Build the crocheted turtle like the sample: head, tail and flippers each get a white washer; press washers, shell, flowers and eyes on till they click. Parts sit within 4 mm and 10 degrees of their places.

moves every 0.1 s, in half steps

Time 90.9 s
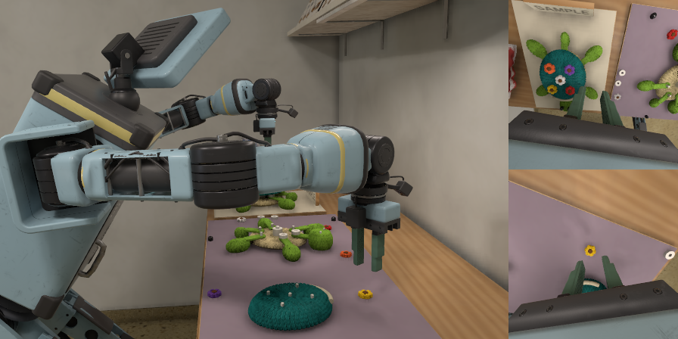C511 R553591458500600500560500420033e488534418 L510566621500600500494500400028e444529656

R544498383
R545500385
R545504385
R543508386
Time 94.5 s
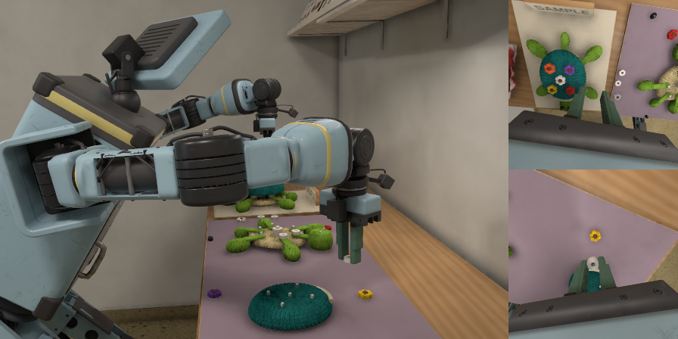C511 R541587464501600500560499420020e484531412 L510565621500600500494500400028e444530656

R437502611
R437502611
R437500611
R436500611
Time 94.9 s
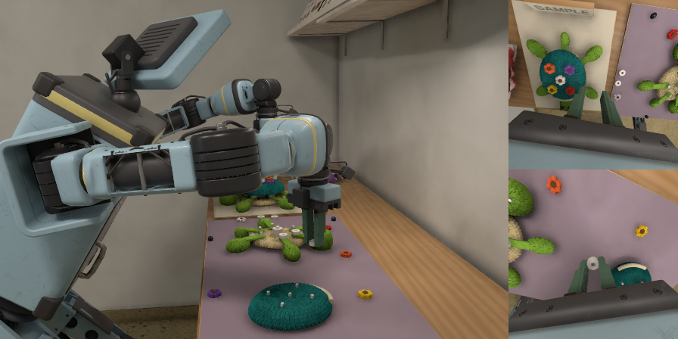C511 R527587488500600500560499420020e489530420 L510566621500600500494500400028e444530656

R437500611e525488566
R437500611e527486574
R437500611e524492578
R437502609e521492586
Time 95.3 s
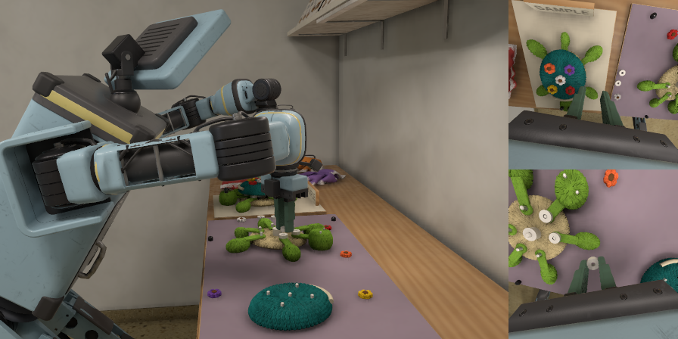C511 R513587512500600499560500420020e495528436 L510566621500600500494500400028e444530656

R437502609
R442504602
R447512590
R463516564
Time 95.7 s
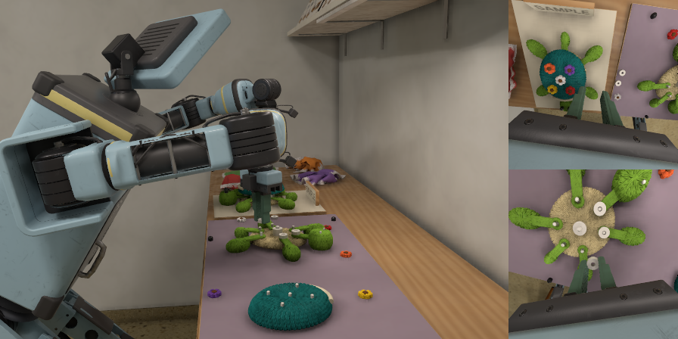C511 R501589533500600499560500420020e497527455 L510566621500600500494500400028e444529656

R478518536502500499500
R492512515
hold
hold
R505508502
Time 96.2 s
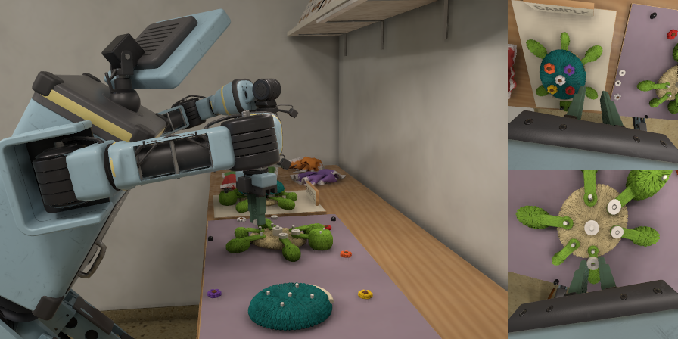C511 R500591536500600500560500420020e498529460 L510566621500600500494500400028e444529656

R512516505
R510524506
R507526505
R504524503
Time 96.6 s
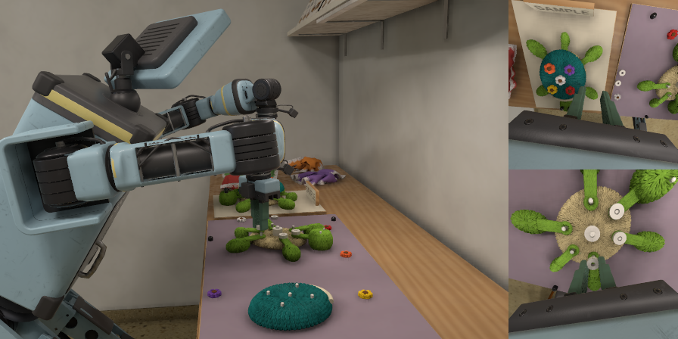C511 R502595537500600500560500420020e498531461 L510566621500600500494500400028e444529656

R502518499
R500514500
R500512500
hold
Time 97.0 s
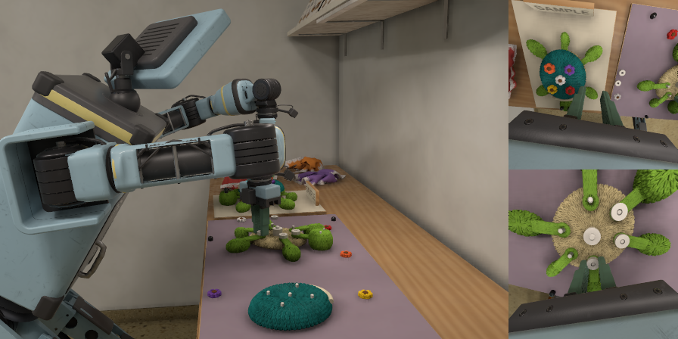C511 R502598537500600500560500420020e498533461 L510565621500600500494500400028e444529656

R500506500
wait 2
R500506500500500500510
R500506500500500500505
hold
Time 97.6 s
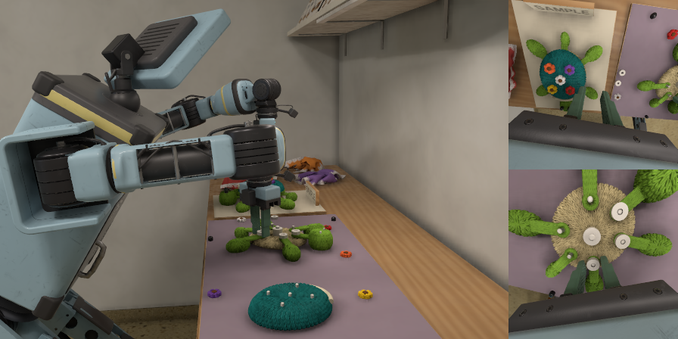C511 R502599537500600500560500420024e498534461 L510566621500600500494500400028e444529656

hold
R500492500
R500480500
R500478500500500500487
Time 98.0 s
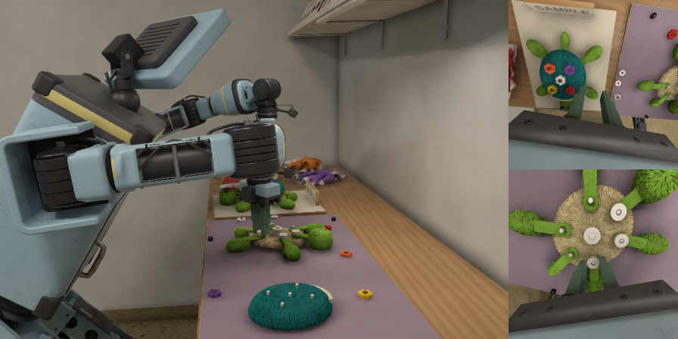C511 R502597537500600500560500420019e498533461 L510566621500600500494500400028e444529656

hold
hold
hold
R500506500
R500514500
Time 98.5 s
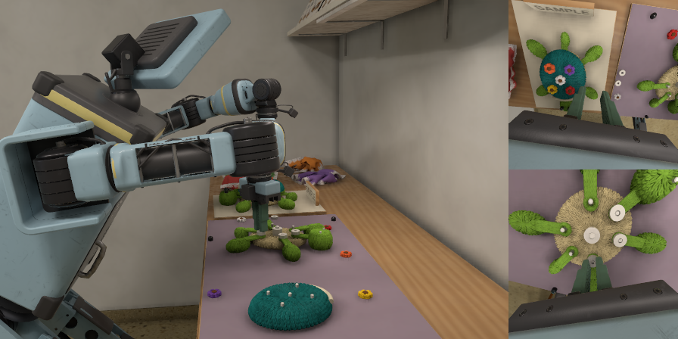C511 R502596537500600500560500420012e498532461 L510566621500600500494500400028e444529656

R500520500
R500526500
R500528500
R500528500
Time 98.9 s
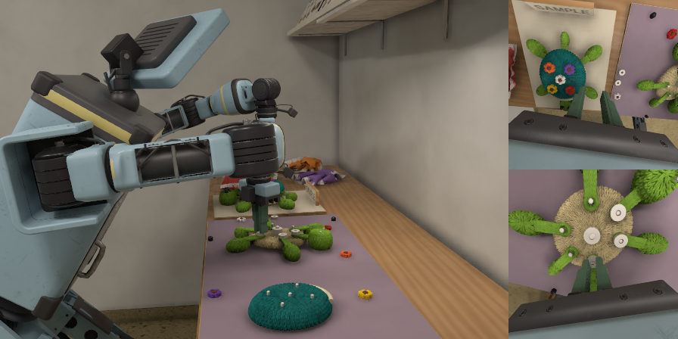C511 R502597537501600500559500420012e498533461 L510565621500600500494500400028e444529656

hold
hold
R500510500
R500496500
R500492500
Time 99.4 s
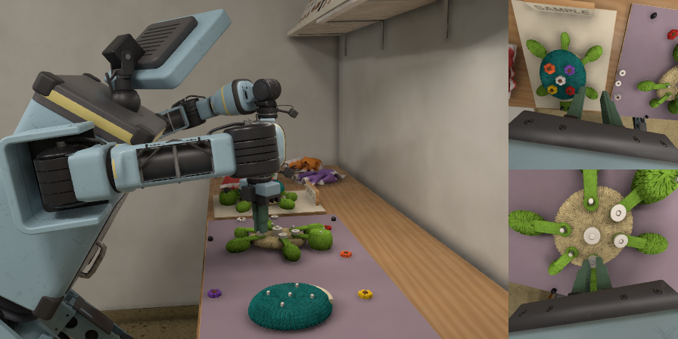C511 R502596537500600500560500420012e498533461 L510566621500600500494500400028e444529656

R500494500500500500520
hold
hold
hold
hold
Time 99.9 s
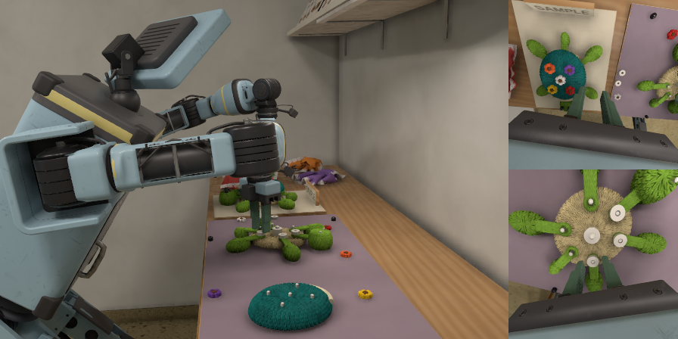C511 R502596537500600500560500420032e498532461 L510566621500600500494500400028e444529656

R500504500
R500508500
R500510500
R500510500
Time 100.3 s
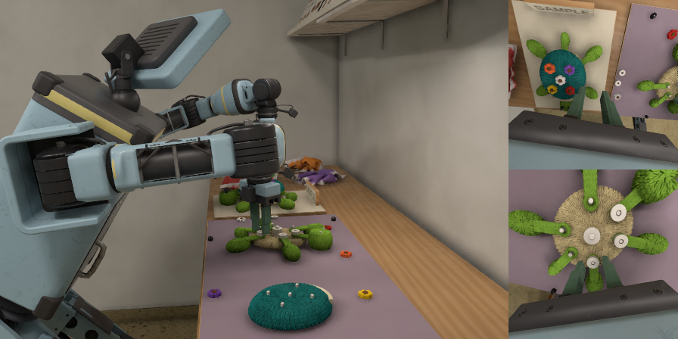C511 R502597537500600500560500420032e498533461 L510566621500600500494500400028e444529656

hold
R500502500
R500500500500500500468
hold
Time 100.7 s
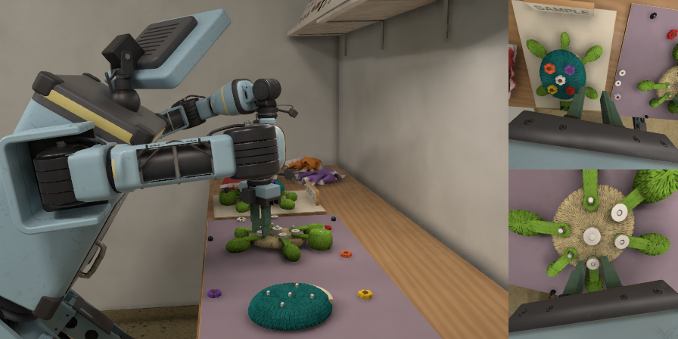C511 R502598537500600500560500420024e498533462 L510566621500600500494500400028e444529656

hold
hold
hold
hold
R500496500
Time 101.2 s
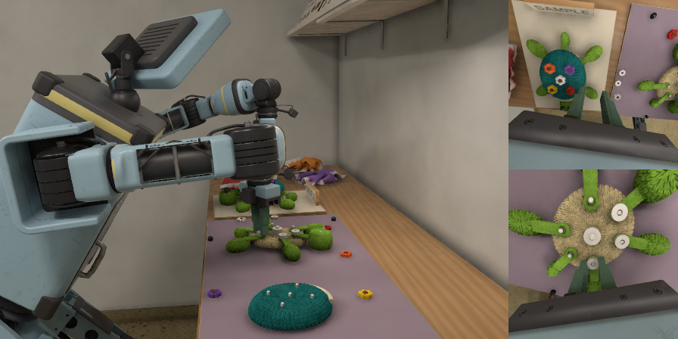C511 R502598537500600500560500420020e498533461 L510566621500600500494500400028e444529656

R500494500
R500494500
hold
hold
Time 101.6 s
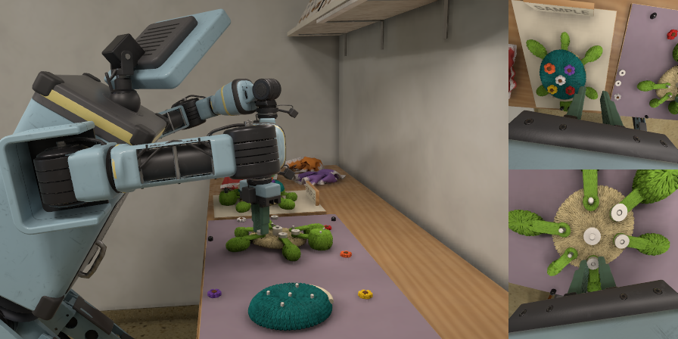C511 R502598537500600500560500420020e498533461 L510566621500600500494500400028e444529656

hold
R500500500
R500502500
R500504500
R500504500500500500510
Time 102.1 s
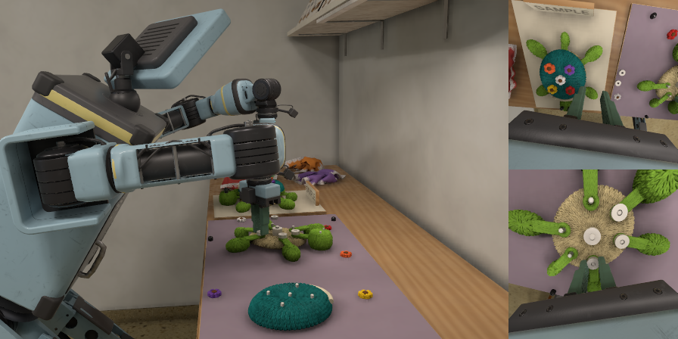C511 R502598537500600500560500420020e498533462 L510565621500600500494500400028e444529656

hold
hold
hold
R500498500
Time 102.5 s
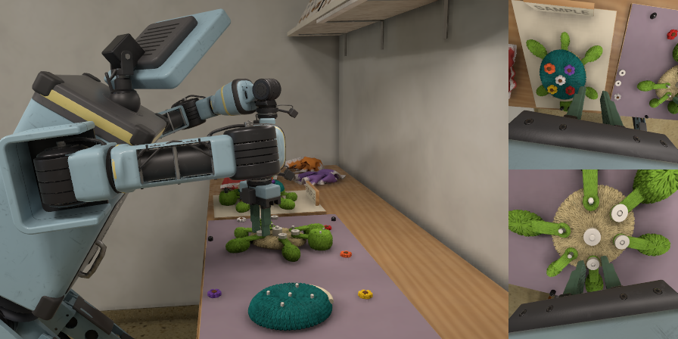C511 R502598537500600500560500420030e498534462 L510566621500600500494500400028e444529656

R500488500e499488503
R500476496e498480492
R501470470e498476470
R503472440e498482438
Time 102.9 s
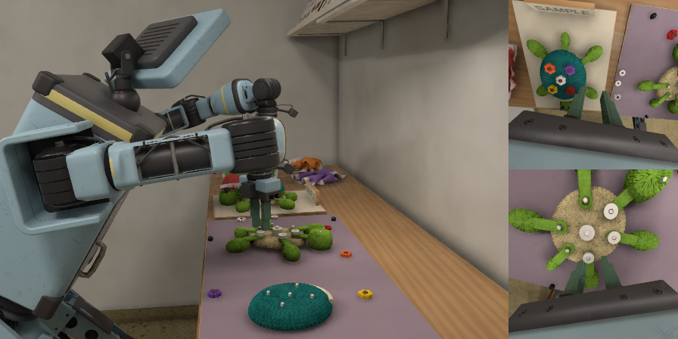C511 R502593533500600500560500420030e498530459 L510565621500600500494500400028e444529656

R504484411e495488411
R504492390
R504496381
R504500381500500500503
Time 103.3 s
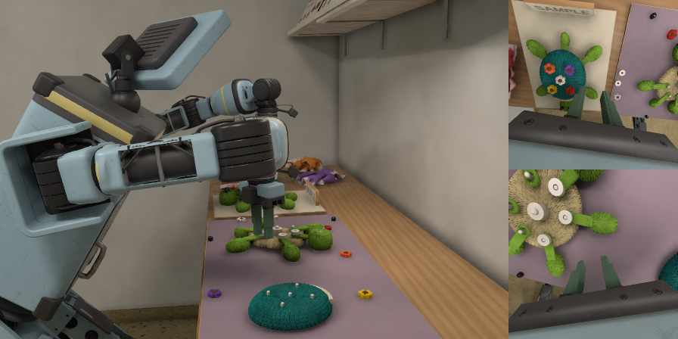C511 R503592509500600500560500420030e495529437 L510565621500600500494500400028e444530656

R505500383
R504500381
R504500381e443504397
R504500381e436500405
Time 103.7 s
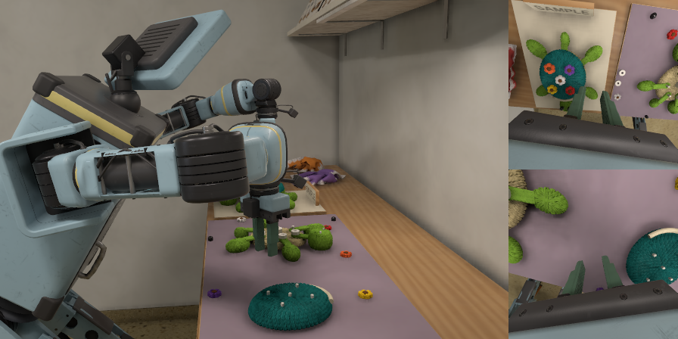C511 R504592483501600501560500420033e484530412 L510566621500600500494500400028e444530656

R504500381
R503500382
R504498381498500501500
R504500381498500501503
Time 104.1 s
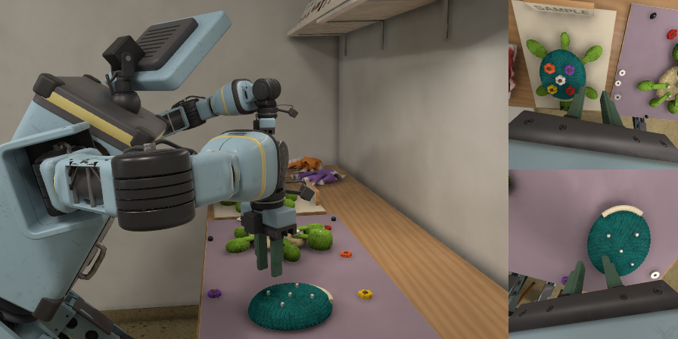C511 R504591457500600500560500420034e468533393 L510565621500600500494500400028e444530656

R504500381e416508442
R504500381
R505502383
R503510384
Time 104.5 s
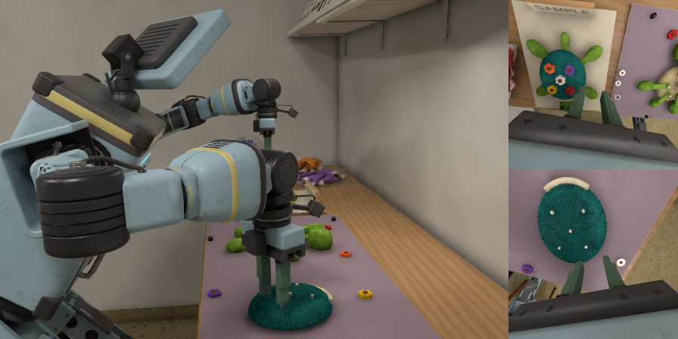C511 R505592432500600501560500420036e450536382 L510566621500600500494500400028e444530656

R504518397
R503526418498500501500
R501528450
R502526477
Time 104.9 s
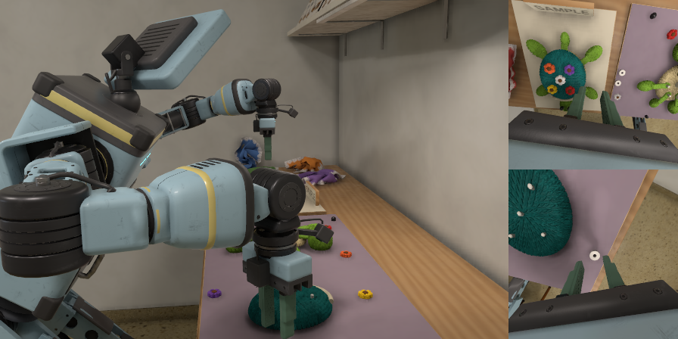C511 R506597417500600500560500420036e440539378 L510566621500600500494500400028e444530656

R500514491
R499504498
hold
R501500502
hold
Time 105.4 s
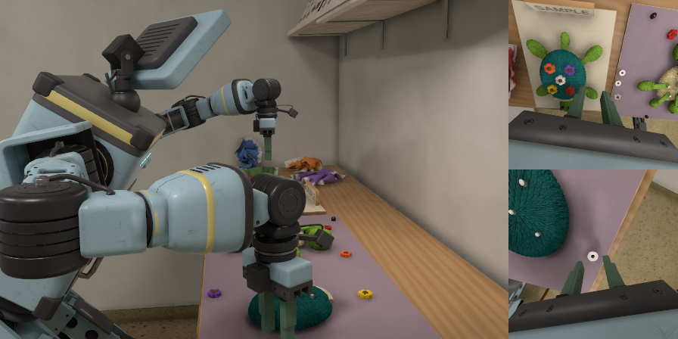C511 R506599416500600500560500420036e440540378 L510566621500600500494500400028e444530656

hold
R500508500
R500518500
R500530500
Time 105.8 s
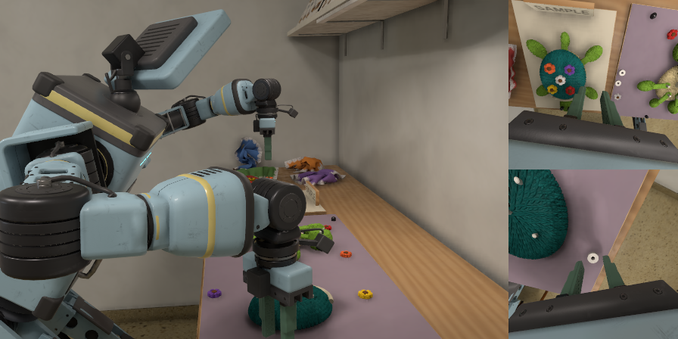C511 R506601416500600500560500420036e440540378 L510566621500600500494500400028e444530656

R500534500
R499526503
R498516501500500500464
R500508500
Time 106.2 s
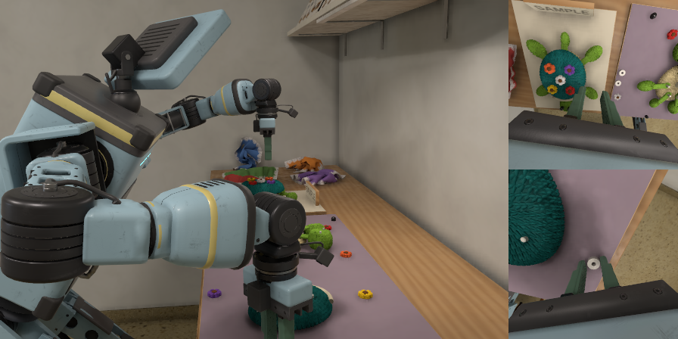C511 R505606416500600500560500420020e440541378 L510566621500600500494500400028e444530656

hold
hold
R500498500
R500488500
R500470500
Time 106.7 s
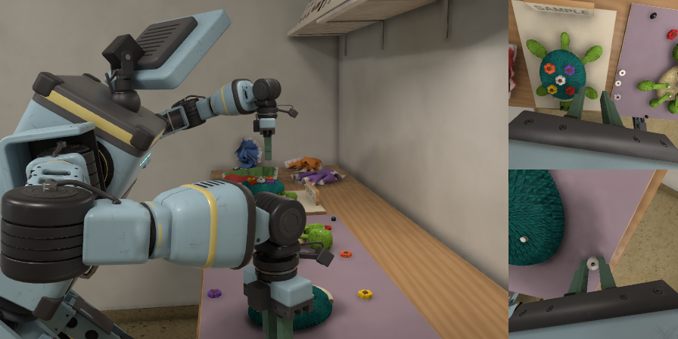C511 R506605416500600500560500420020e440541378 L510566621500600500494500400028e444530656

R499444503
R499424512
R498428548e524478508 Le499500498
R496446589e549474517
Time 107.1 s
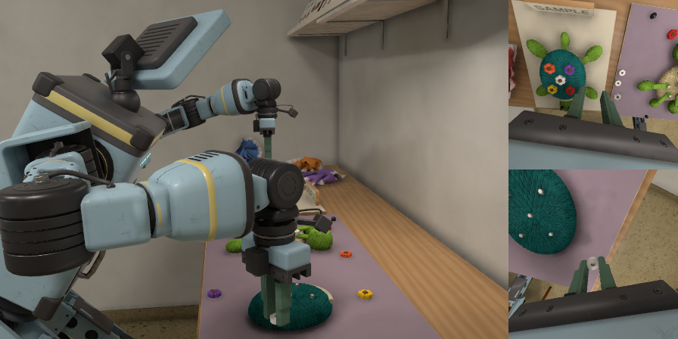C511 R505592421500600500560500420020e442538378 L510565621500600500494500400028e444529656

R496470612e566476527
R496490619e574480534
R495498622e577478541
R493498623
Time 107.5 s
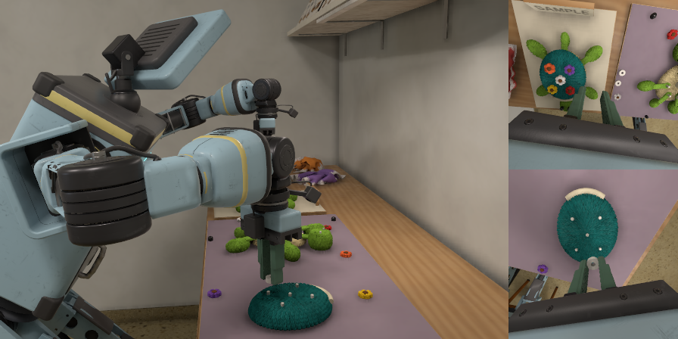C511 R504587446500600499560500420020e457533386 L510566621500600500494500400028e444529656

R493500623502500499500
R495502622
R495500622e581484580
R495500622e577480589
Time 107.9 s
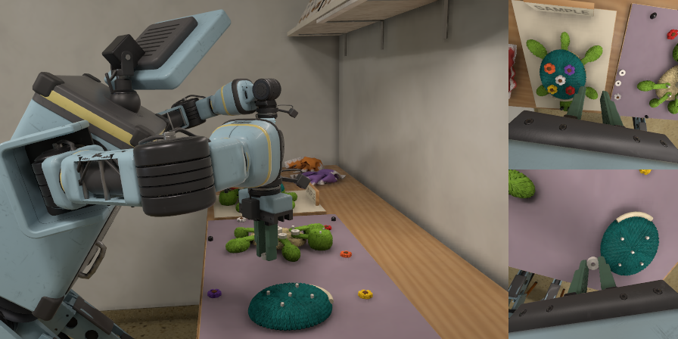C511 R503587472500600499560500420020e476529401 L510565621500600500494500400028e444529656

R494500620e570480597
R494500620
R494500620
R495500622
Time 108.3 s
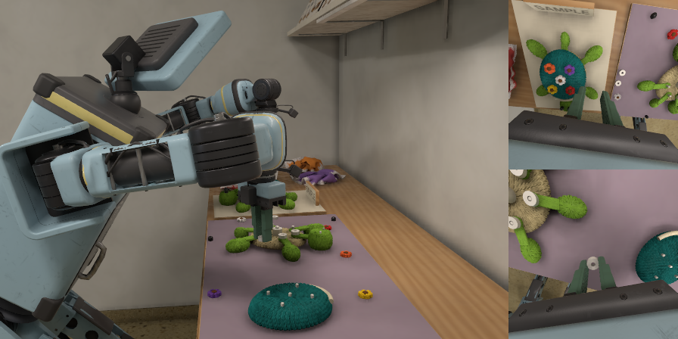C511 R502587499500600499560500420020e490526424 L510566621500600500494500400028e444530656

R495500622
R494500620e529494618
R493500623e519492616
R494504620
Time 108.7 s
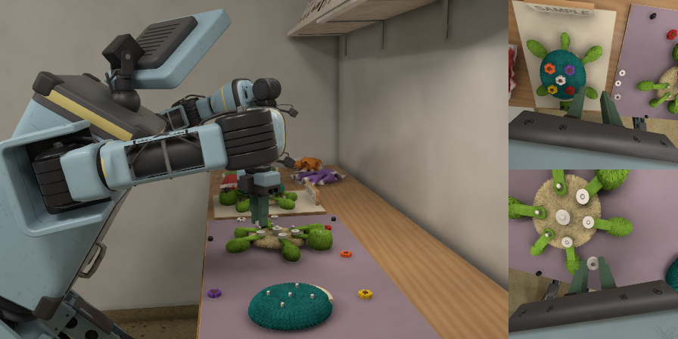C511 R501587525500600499560500420020e497525450 L510565621500600500494500400028e444529656

R494510606502500499500
R496512589
R500514561
R501516533
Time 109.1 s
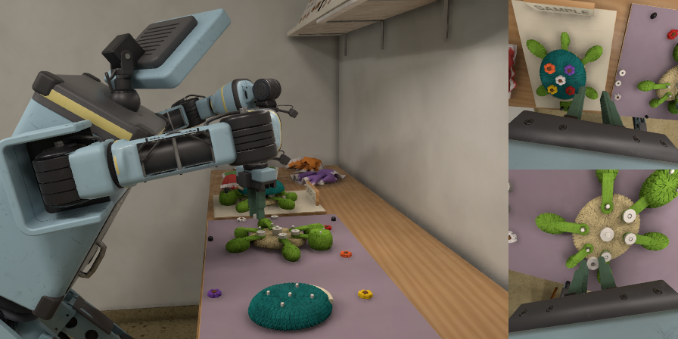C511 R500590545500600500560500420020e497528469 L510566621500600500494500400028e444529656

R501512511
R501504502
hold
hold
R504508503
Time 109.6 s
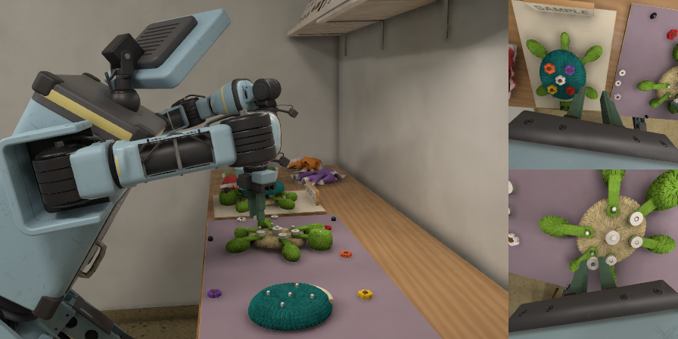C511 R500591546500600500560500420020e497529470 L510566621500600500494500400028e444529656

R507516505
R507522505
R505524504
R501522502
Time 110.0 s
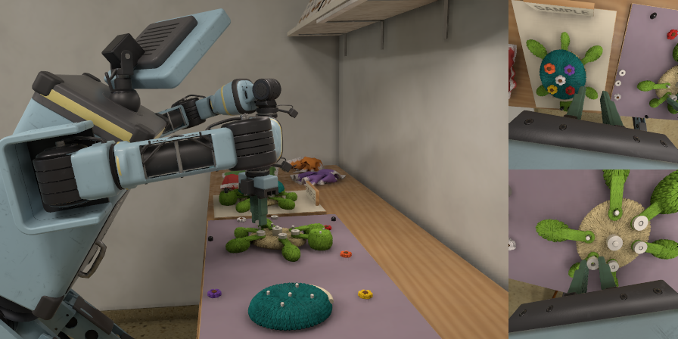C511 R501595548500600500560500420020e497531472 L510566621500600500494500400028e444529656

R500518500
R500514500
R500512500
hold
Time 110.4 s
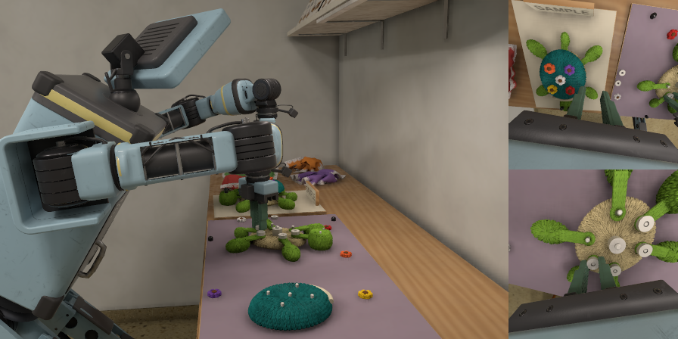C511 R501598548500600500560500420020e497533472 L510565621500600500494500400028e444529656

hold
hold
R500506500500500500510
R500506500500500500505
hold
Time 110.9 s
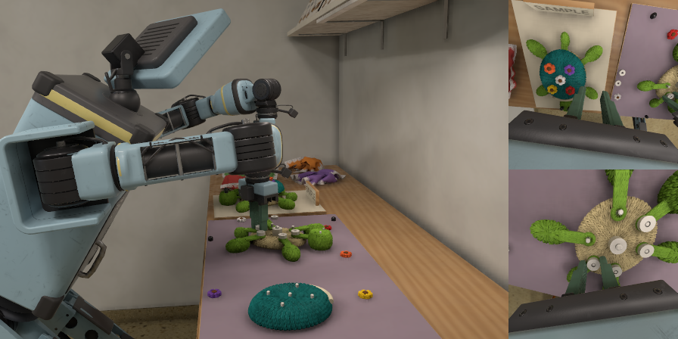C511 R501599548500600500560500420025e497533472 L510566621500600500494500400028e444529656

hold
R502494499
R502482499
R500480500500500500487
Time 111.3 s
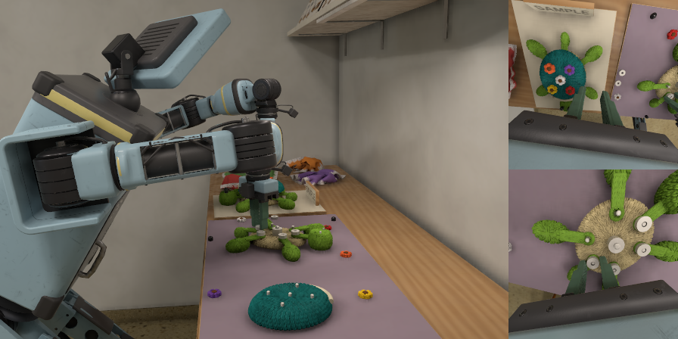C511 R501597547500600500559500420020e497533472 L510566621500600500494500400028e444529656

hold
R500498500
hold
R500504500
R500512500
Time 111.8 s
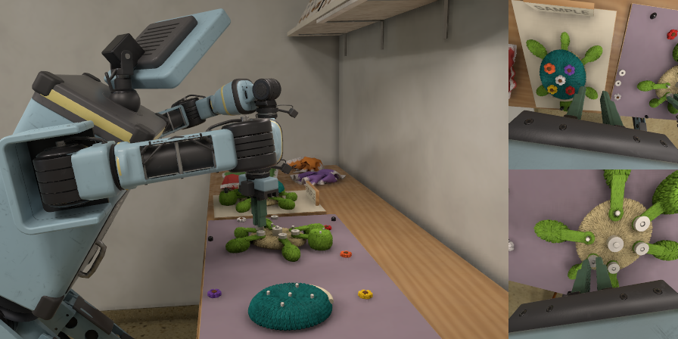C511 R501596547500600500560500420012e497532472 L510566621500600500494500400028e444529656

R500520500
R500526500
R500530500
hold
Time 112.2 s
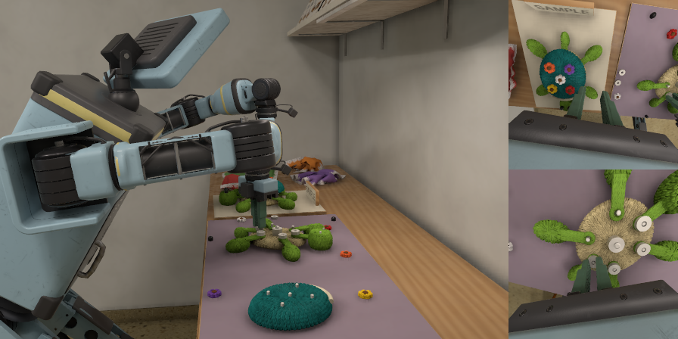C511 R501597548501600500559500420012e497533472 L510565621500600500494500400028e444529656

hold
R500510500
R500496500
R500492500
R499494498500500500520
